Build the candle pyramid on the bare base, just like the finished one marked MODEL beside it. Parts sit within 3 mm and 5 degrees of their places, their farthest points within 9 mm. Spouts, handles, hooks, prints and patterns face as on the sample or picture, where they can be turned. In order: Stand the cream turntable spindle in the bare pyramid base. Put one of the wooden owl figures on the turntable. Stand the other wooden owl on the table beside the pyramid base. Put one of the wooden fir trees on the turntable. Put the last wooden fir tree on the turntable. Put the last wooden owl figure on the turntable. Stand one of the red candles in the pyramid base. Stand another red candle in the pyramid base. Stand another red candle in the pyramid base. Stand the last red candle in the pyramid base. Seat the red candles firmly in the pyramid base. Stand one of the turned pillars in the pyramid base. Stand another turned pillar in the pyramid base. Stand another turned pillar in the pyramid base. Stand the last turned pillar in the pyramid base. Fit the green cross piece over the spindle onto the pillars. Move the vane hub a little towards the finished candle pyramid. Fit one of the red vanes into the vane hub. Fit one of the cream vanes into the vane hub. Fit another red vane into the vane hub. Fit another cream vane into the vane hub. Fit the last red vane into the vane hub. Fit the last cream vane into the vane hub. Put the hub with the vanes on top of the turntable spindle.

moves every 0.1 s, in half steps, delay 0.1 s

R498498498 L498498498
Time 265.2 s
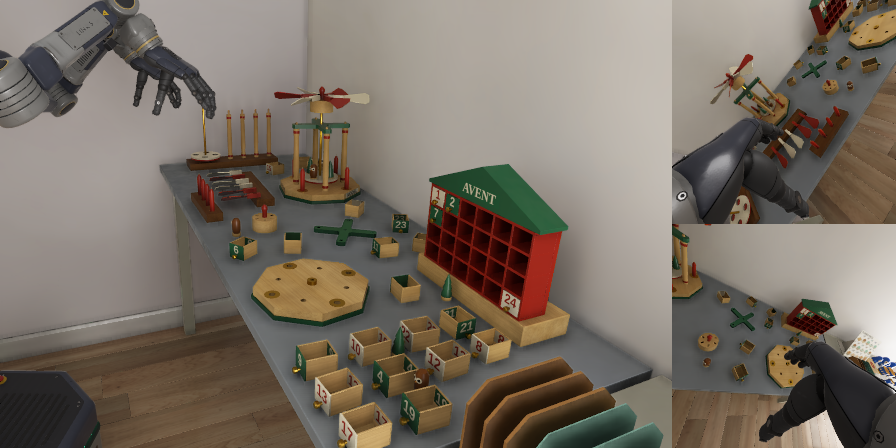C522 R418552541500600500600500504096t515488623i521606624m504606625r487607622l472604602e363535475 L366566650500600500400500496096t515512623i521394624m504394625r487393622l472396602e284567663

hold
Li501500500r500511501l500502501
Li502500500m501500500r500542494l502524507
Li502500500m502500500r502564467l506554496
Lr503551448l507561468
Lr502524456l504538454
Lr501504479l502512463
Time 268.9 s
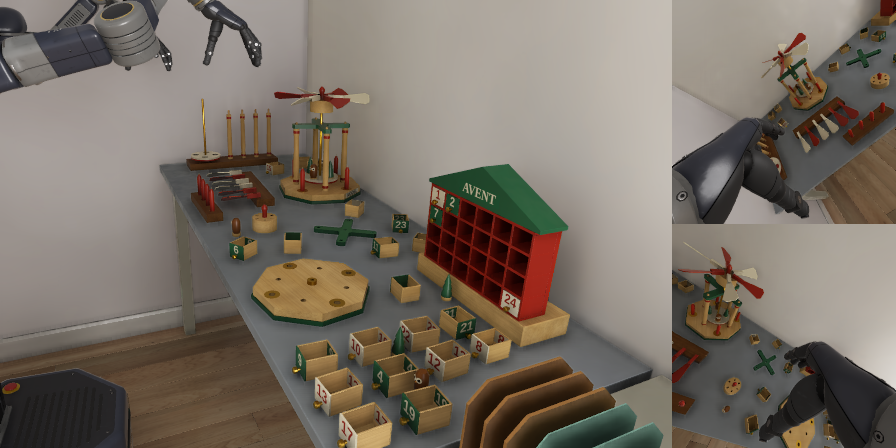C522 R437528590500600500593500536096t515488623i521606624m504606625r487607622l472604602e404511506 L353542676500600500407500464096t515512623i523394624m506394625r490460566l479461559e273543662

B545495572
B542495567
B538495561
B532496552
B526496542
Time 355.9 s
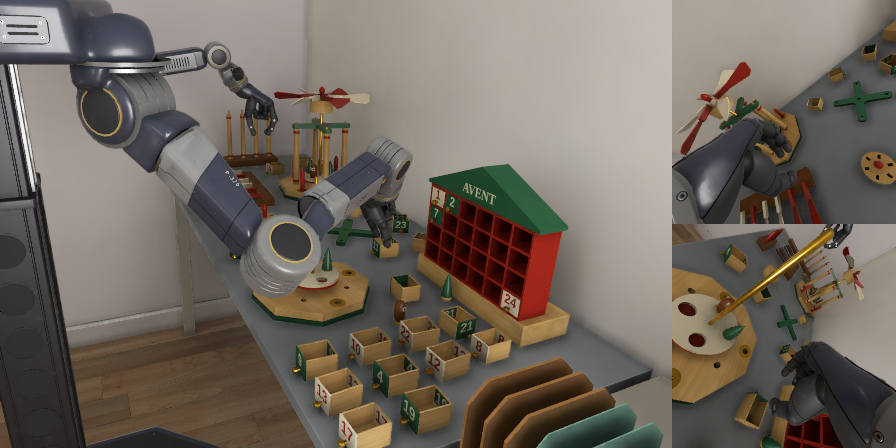C522 R530607505534593513466499594022t515521624i515573625m506543574r490541566l479539560e483578413 L447579628500600500410500456026t515474625i524433625m507433625r490460566l479461559e349540598

R594514483511502465500
R590528483511502467500
R571552487508502475500
R547570492505502482500e487522515
R522566496503500488500e489518511
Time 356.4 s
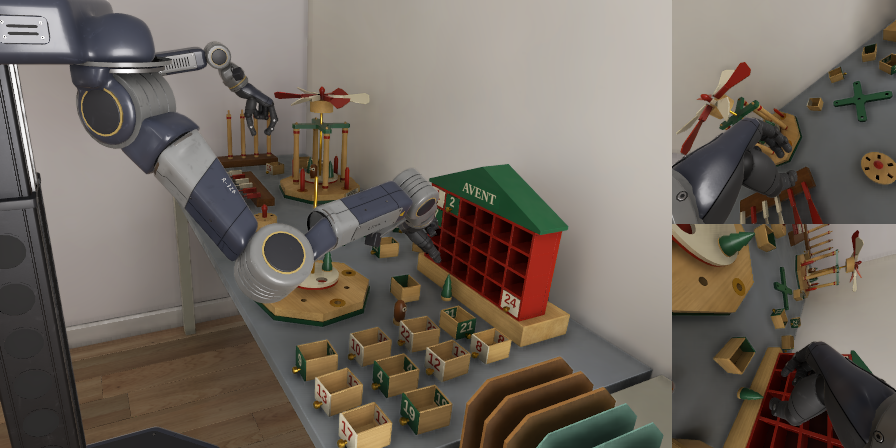C522 R554616502558579520468500595022t515521624i515573625m506543574r490541566l479539560e481581415 L447579628500600500410500456026t515474625i524433625m507433625r490460566l479461559e349540598

R506548496
R498524498
hold
R498500498
hold
R500502500t500503500i500496500
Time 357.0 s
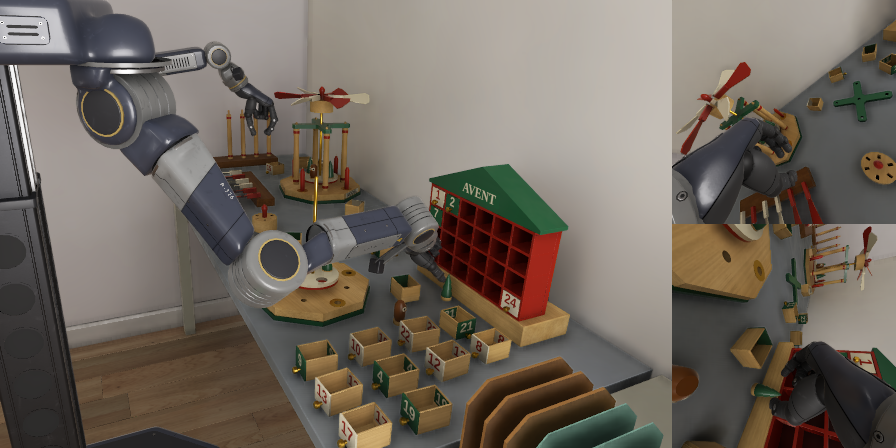C522 R556625501561577520468500595022t515521624i515573625m506543574r490541566l479539560e478584416 L447579628500600500410500456026t515474625i524433625m507433625r490460566l479461559e349540598

R510512505l500500499
R521526508i500497500l500501500
R525530508t500503499i500496499
R523530508t500501500i500499500l500500501
R520526506
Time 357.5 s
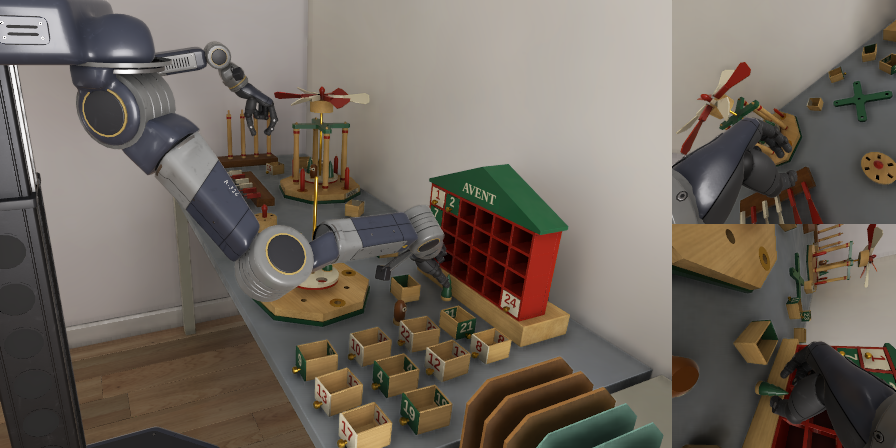C522 R560630503561577520468500595017t515524624i515569625m506543574r490541566l479540559e481584421 L447579628500600500410500456026t515474625i524433625m507433625r490460566l479461559e349540598

R516522503t500501501i500497501
R510512501t500503500i500495500
R504504500t500504500i500494500
Rt500505500i501493500
Ri501494500
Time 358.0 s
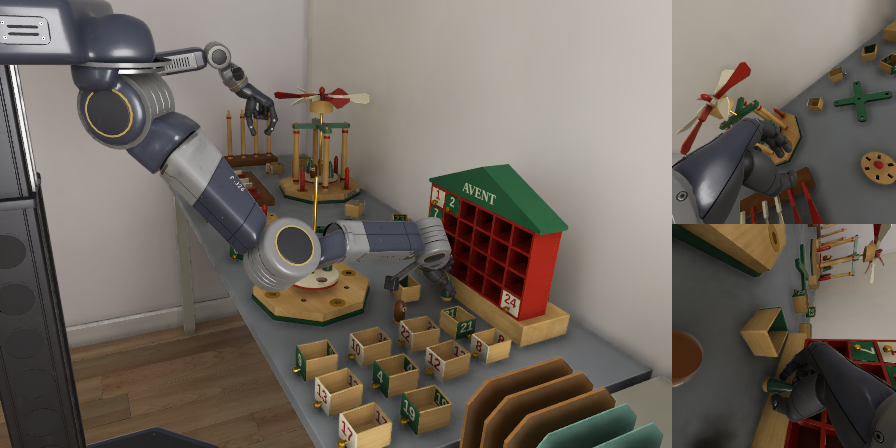C522 R564635504561577520468500595012t515527624i515565626m506543574r490541566l479539560e483583426 L447579628500600500410500456026t515474625i524433625m507433625r490460566l479461559e349540597

Rt500504500i501493500
Rt500503499i500495498l500500499
Rt500505499i500494498m500500497r500500497l501500497
Rt501505498
Rt501506498i501496498m500500497r500500497l501500497
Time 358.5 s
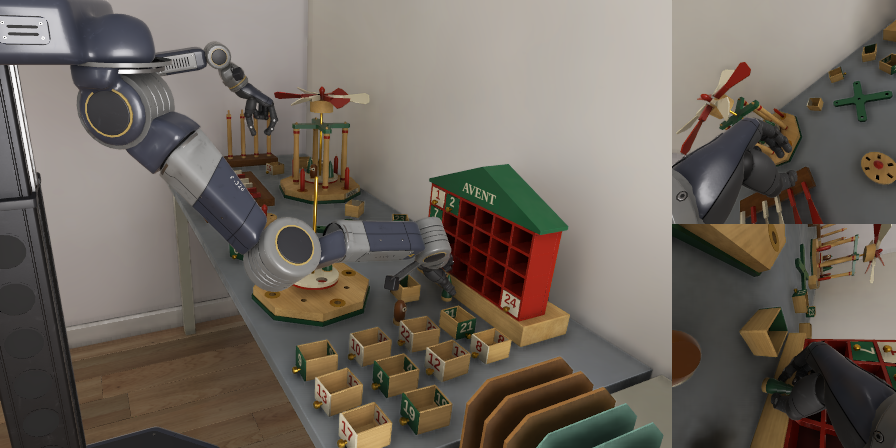C522 R565635504561577520468500595008t515528625i515560626m506543574r490541565l479539559e483583426 L447579628500600500410500456026t515474625i524433625m507433625r490460566l479461559e349540598

Rm500500497r500500497l500500498
Rm500500497l500500498
Rm500500497r500501497l500501498
Ri500495499m500500497
Rm500501498l500501499
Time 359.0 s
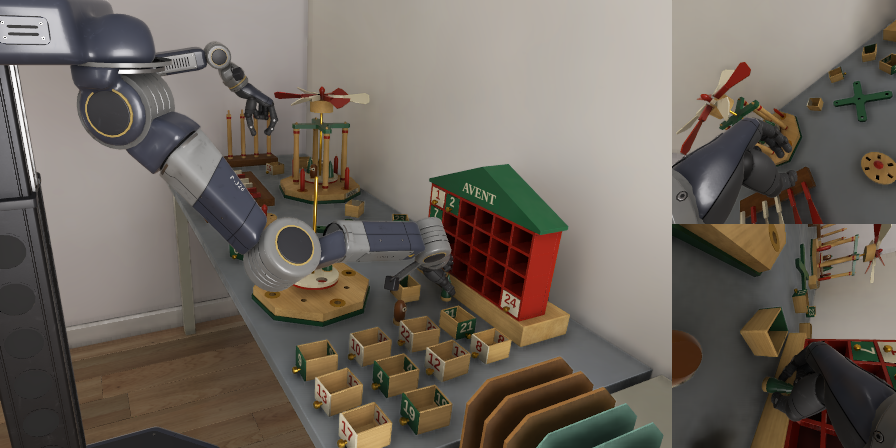C522 R564635504561577520468500595008t515529624i516561625m506543568r490541560l479540555e483583426 L447579628500600500410500456026t515474625i524433625m507433625r490460566l479461559e349540597

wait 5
R498498498
hold
R498498498
hold
hold
R498484498
R498470498
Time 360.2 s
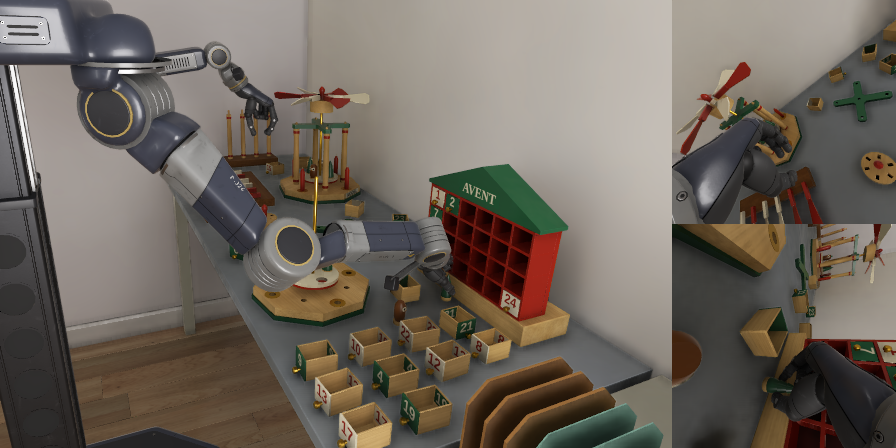C522 R564635504561577520468500595008t515529624i515561626m506544567r490541560l478540554e482583426 L447579628500600500410500456026t515474625i524433625m507433625r490460566l479461559e349540597

R500466498
R498474498
R498486498
hold
hold
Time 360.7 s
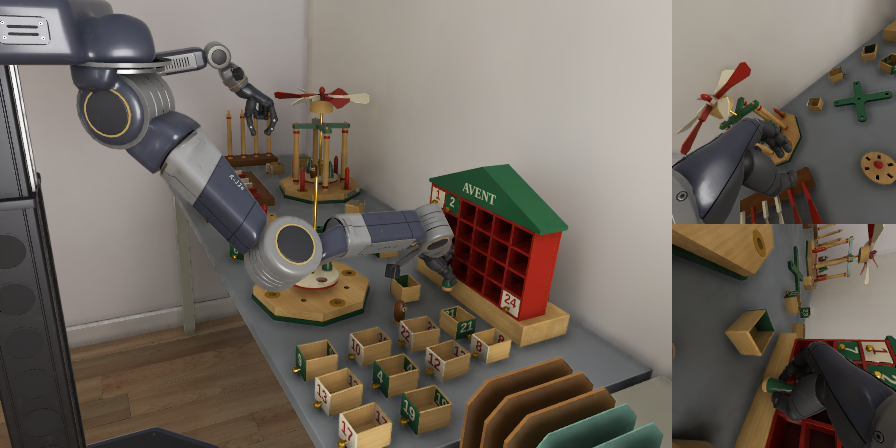C522 R564628504561577520468500595008t515529624i515561626m506544567r490541560l478540554e483582424 L447579628500600500410500456026t515474625i524433625m507433625r490460566l479461559e349540597

R487478481500492500500
R475456462500484500500e495494460
R464440445500478500500e490492447
R455432434500474500500e486492445
R445432434502470502500e482492444
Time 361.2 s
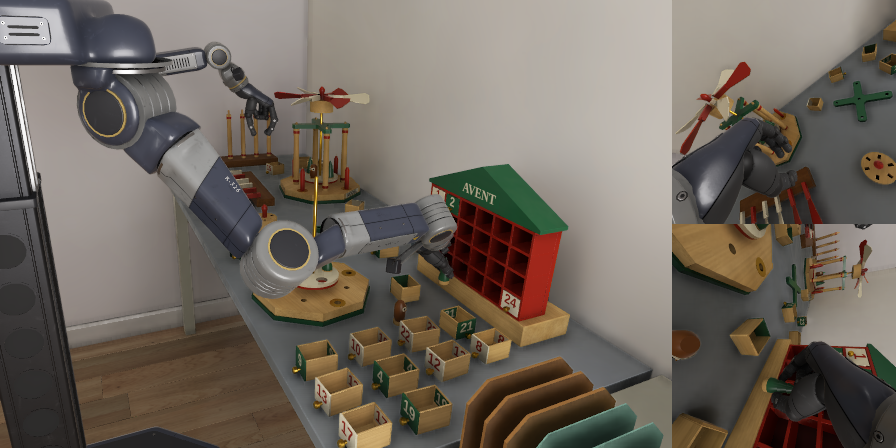C522 R560620498559577526458501591008t515529624i515561626m506544567r490541560l478540554e482581416 L447579628500600500410500456026t515474625i524433625m507433625r490460566l479461559e349540598

R435438439502468502500e482492450
R422450450500466500500e475500456
R409462461500466500500e469506461
R398478474500468502500e462514469
R393490482500470502500e458520477
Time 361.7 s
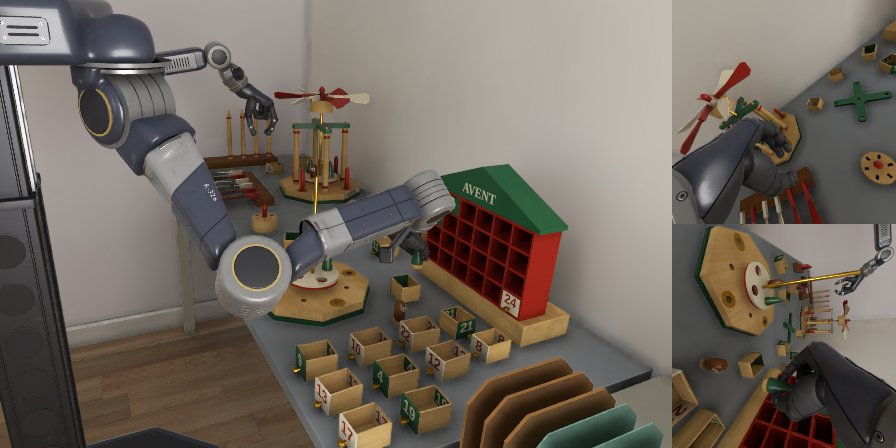C522 R540605483549576543434500575008t515529624i515561626m506544567r490541560l478540554e474581402 L447579628500600500410500456026t515474625i524433625m507433625r490460566l479461559e349540598

R392498490500470502500e457524483
R392502494500470502500e457524489
R394508502500468502500e460522495
R397516514500466502500e466522503
R403528531500466502500e475522512
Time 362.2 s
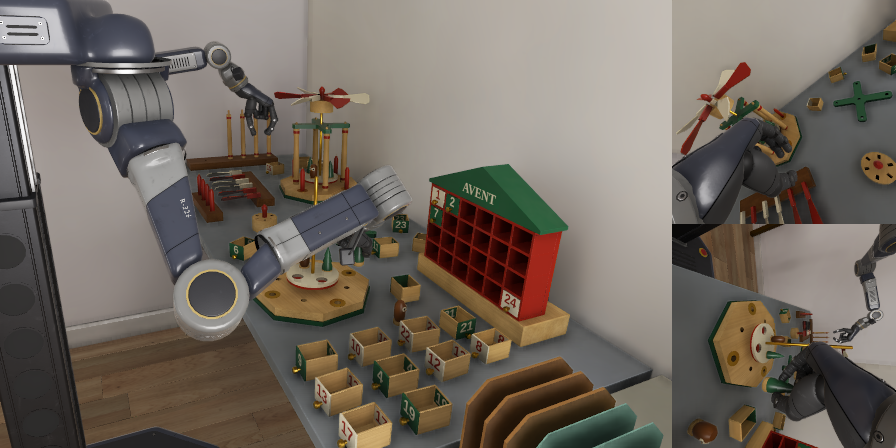C522 R511605481535577554416500554008t515529624i515561626m506544567r490541560l478540554e462588398 L447579628500600500410500456026t515474625i524433625m507433625r490460566l479461559e349540598

R412538543500468502500e486520519
R424546554500470502500e498518526
R437546557500472500500e508514529
R454538547500478500500e512508525
R467526532502486500500
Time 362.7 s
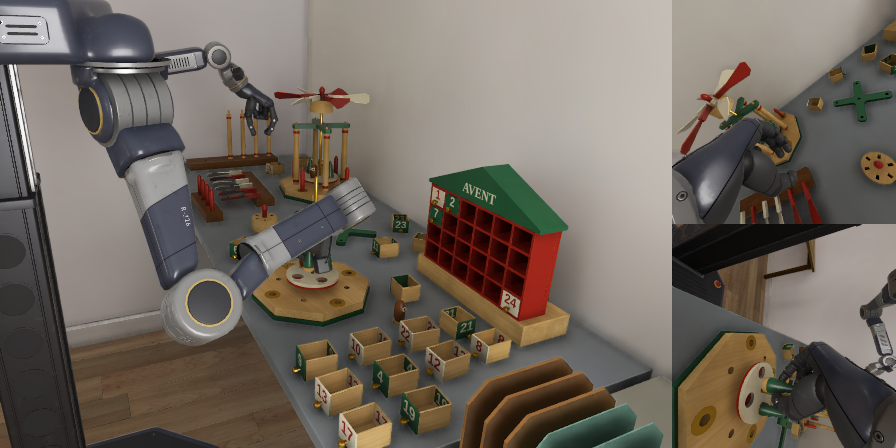C522 R488616494517577562404500527008t515529624i515561626m506544567r490541560l478540554e458593403 L447579628500600500410500456026t515474625i524433625m507433625r490460566l479461559e349540598

R483512515502492500500
hold
hold
hold
hold
R498502496
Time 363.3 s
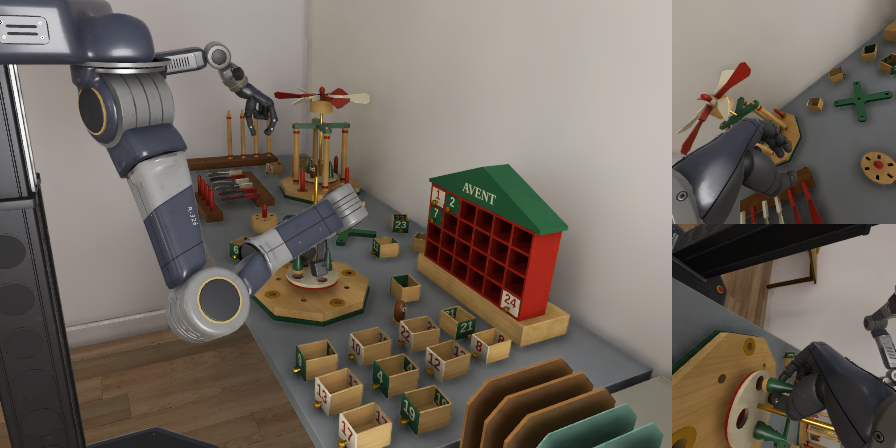C522 R484619499512576563402500520008t515529624i515561626m506544567r490541560l478540554e459594406 L447579628500600500410500456026t515474625i524433625m507433625r490460566l479461559e349540598

R498506496498502498500
R498508498
R500510498
R500512498
R498510498
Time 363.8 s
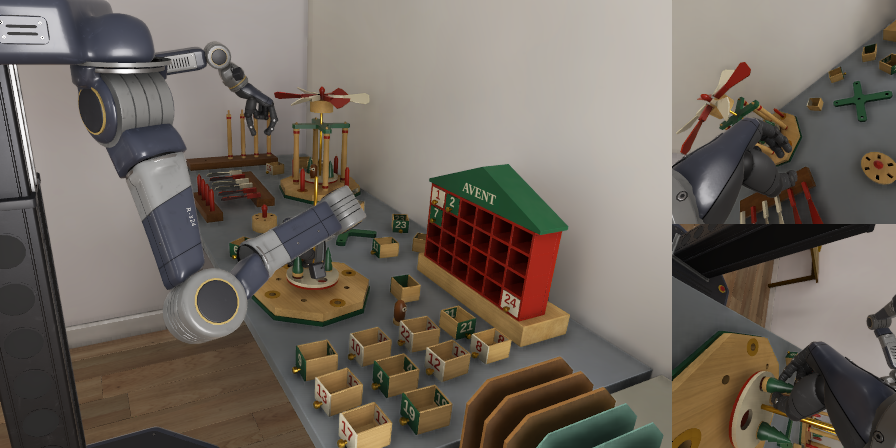C522 R484621499514577562402501521008t515529624i515561626m506544567r490541560l478540554e458594406 L447579628500600500410500456026t515474625i524433625m507433625r490460566l479461559e349540598

R498506498
hold
hold
hold
R500502498500496502500
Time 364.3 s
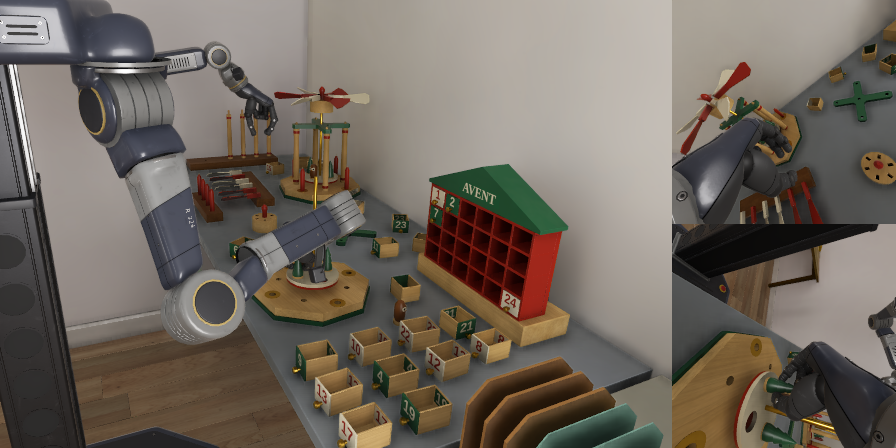C522 R484623499514577562402501521008t515529624i515561626m506544567r490541560l478540554e458595406 L447579628500600500410500456026t515474625i524433625m507433625r490460566l479461559e349540598

R502504498500494504500
hold
Rt500504500i501495499
Rt500501500i500498500
Rt500499500i500501500
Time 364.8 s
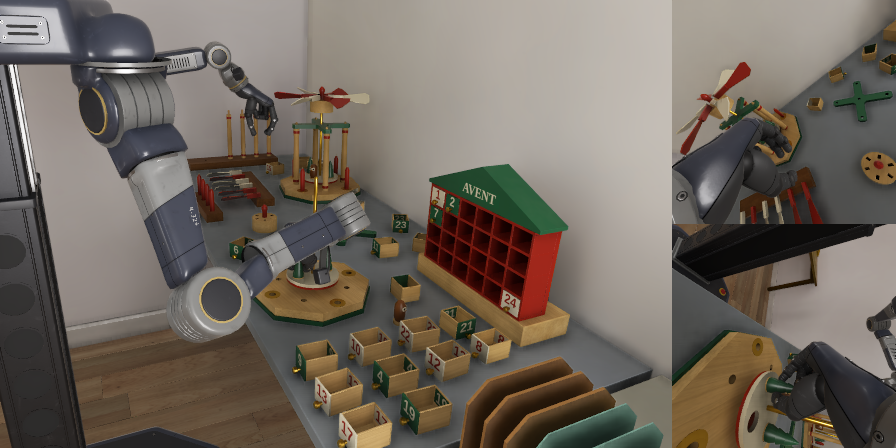C522 R484623499511577563402499518008t515529624i515561626m506544567r490541560l478540554e460594407 L447579629500600500410500456026t515474625i524433625m507433625r490460566l479461559e349540598

Rt500498500i500502500
Rt500497500i499504500
Rt500497500
Rt500498500i499505500m500500502r500500502l500500501
Rt500500499l500499503
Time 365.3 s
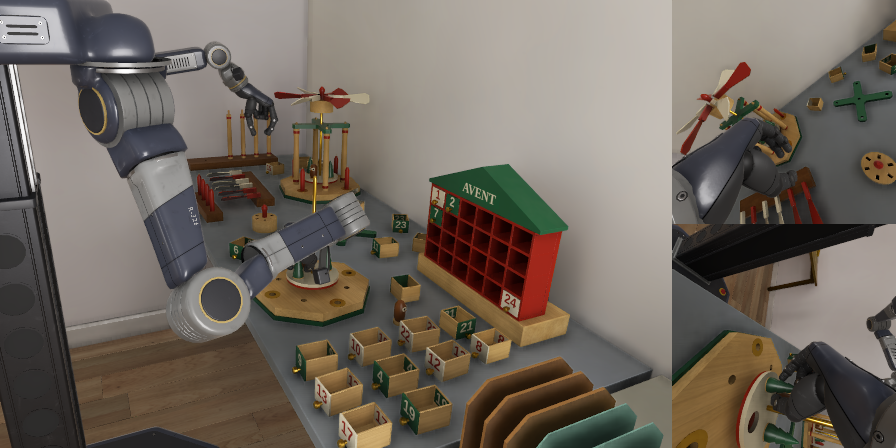C522 R484623499511577563402499518014t515526624i515565626m506544567r490541560l478540554e459594407 L447579628500600500410500456026t515474625i524433625m507433625r490460566l479461559e349540598

Rt500501500m500500502r500500503l501498503
Rm500500502l501499503
R498498496t500496501i500504500m500500502r500500502
R497486486t500495500i501505499m500500502r500500502l500500502
R494474475m500500502r500500502
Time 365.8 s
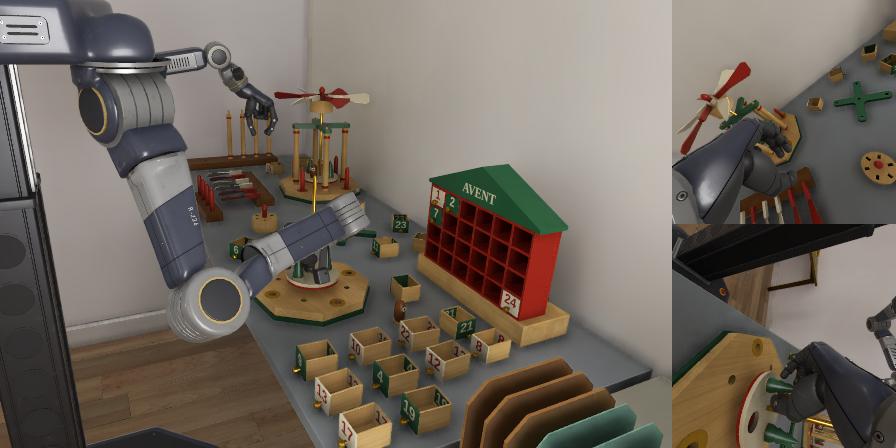C522 R484623498511577563402499518018t515524624i515570626m507544570r490541563l479539558e459594406 L447579628500600500410500456026t515474625i524433625m507433625r490460566l479461559e349540598

R494464469i500502500m500500502
R492462467t500499500m500499503r500499501
R494466471r500499501
R496476480e505490484
R499488488e507492490
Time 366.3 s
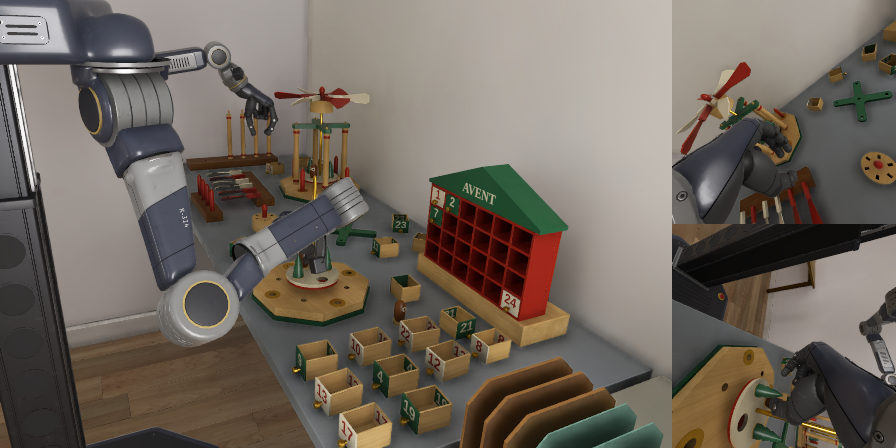C522 R482614491511577563402499518022t515521624i515573626m507543574r490540566l479539559e457593402 L447579628500600500410500456026t515474625i524433625m507433625r490460566l479461559e349540598

R498496496
hold
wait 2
Lt500504501i499494502m499503498
Lt500516502i497482503m499516486
Lt500529501i495471501m499521469
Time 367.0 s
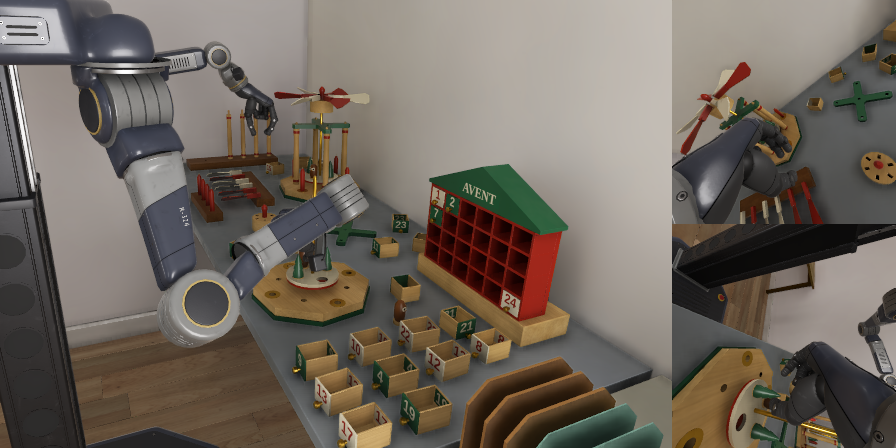C522 R482613490511577563402499518022t515521624i515573626m507543574r490540566l479539559e457592401 L447579628500600500410500456026t515474625i524433625m507433625r490460566l479461559e349540598

Lt500533498i495469497m500518459
Lt501524496i494480495m501508466
Lm501503484
Lm500501494
Lm500500496
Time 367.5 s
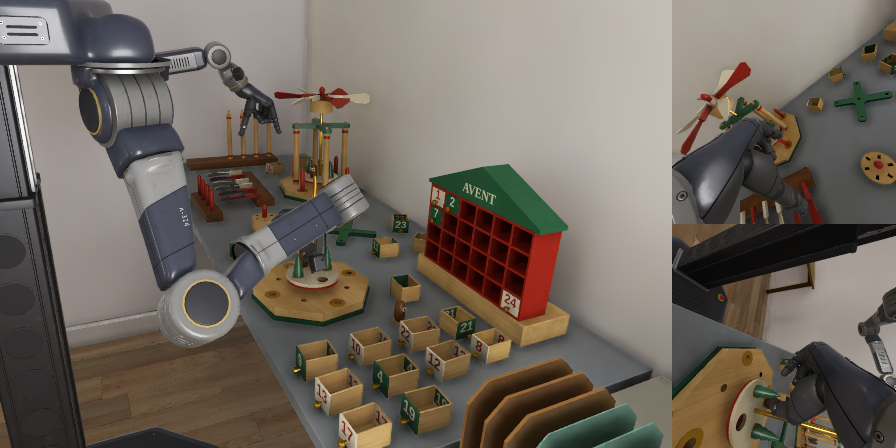C522 R482613490511577563402499518022t515521624i515573626m507543574r490540566l479539559e457592401 L447579628500600500410500456069t515511623i516398625m506457578r490460566l479461559e349540598

R500498496498500500500 L502498494t500496501i500503500
R509490491496508500500 L514498477502500500500t500488501i500511500
R517480483494518502500 L530498454506500502500t500487501
R524472476490528503500 L545498433508500505500t500487500e533480517
R530468470488532503500 L556498418510500505500t499488500i499508499e552474522
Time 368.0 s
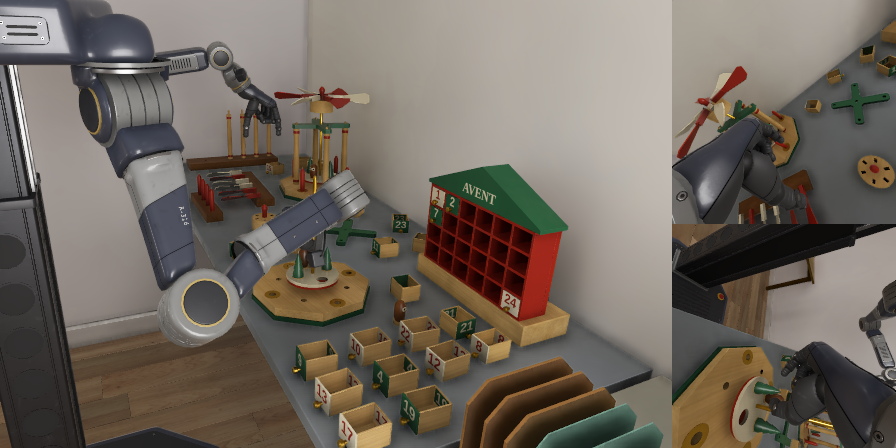C522 R484611489514579559403499524022t515521624i515573626m507543574r490540566l479539559e458592400 L451579624499600502410500456054t516502624i515409626m506457574r490460566l479461559e351539599

R532466470488534503500 L561498412512498505500t499487500i499512500e568472525
R534464471488534505500e507500490 L561498412512498505500t500487500i500513500e580476524
R534464471489534507500e515484483 L561498412510498505500t500489500i500506500e591476521
R532464470489534507500 L561498414510498505500t501497500i501504500m500500499r500500499e599476516
R532464470489534507500 L561498414510498505500t500501500i500503500m500499500r500499500e612478507
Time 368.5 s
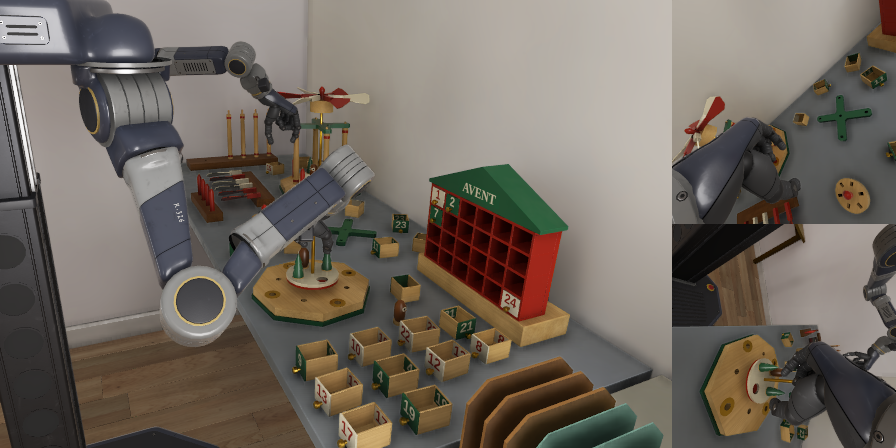C522 R494602480527586543416499554022t515521624i515573626m507543574r490540566l479539559e459588396 L467579601494599512410500455029t515484624i515423625m506457574r490460566l479461559e370532605

R534464471489534507500 L559498412510498505500t500498500i500503500m500500501r500499500e614482499
R534466471489534509500 L559498412510500505500i500504500m500500499e621482485
R534466473491536509500 L561498414510500505500t500497500i500501500m500500501r500501500e624484474
R534464473493536512500 L561500414510498505500t500497500i500504500m500500499r500501500e625490462
R534464471493534512500 L559500412510498505500t500499500i500499500m500500501e620492451
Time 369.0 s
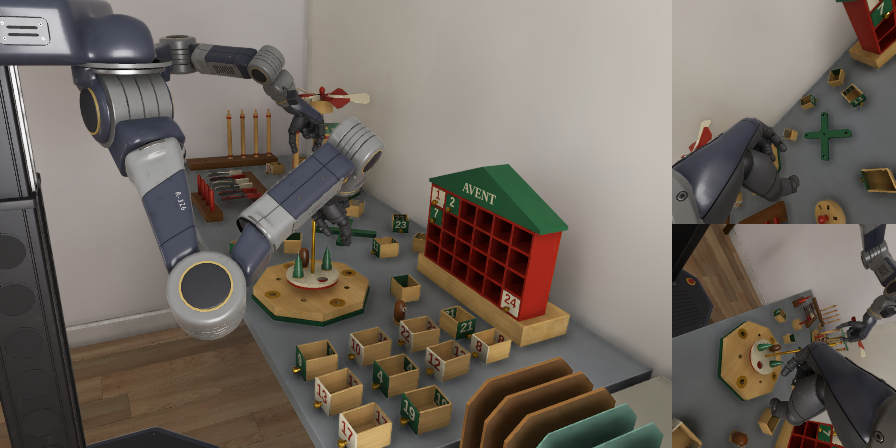C522 R504593472530592524438500579022t515521624i515573626m507543574r490540566l479539559e464581391 L484579578489597521411500454024t515481624i515427625m506457574r490459566l479461559e402527603

R532466470493534512500 L559500414510500505500e613494441
R534466471493534512500 L561498414510500505500e606496432
R534464473495534512500 L559498414510498505500e598496423
R534464473495534512500 L559500414510498505500e593498411
R534464471495534512500 L557500416510500505500e581500408
